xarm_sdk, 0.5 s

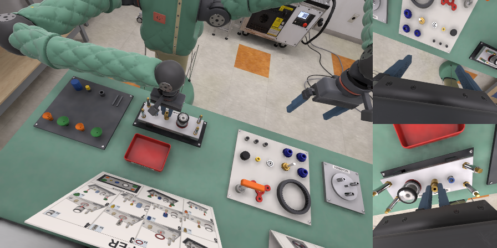R 675 97 83, 0 0 -100, -16 -99 0, 15. L 688 532 273, 0 0 -100, 0 -100 0, 110. Base. Camera 1011 140 678, -45 6 -89, -14 98 13
right.set_servo_cartesian([675.3, 96.7, 83.0, 179.8, 0.0, -9.1])
right.set_gripper_position(119)
left.set_servo_cartesian([688.2, 532.1, 272.6, 179.9, 0.1, 0.0])
left.set_gripper_position(850)
base.move(0.0, 0.0, 0.0)

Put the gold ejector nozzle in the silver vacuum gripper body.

right.set_servo_cartesian([675.3, 96.9, 74.2, 179.9, -0.2, -9.1])
right.set_gripper_position(227)
left.set_servo_cartesian([688.0, 532.1, 272.7, 180.0, 0.1, 0.0])
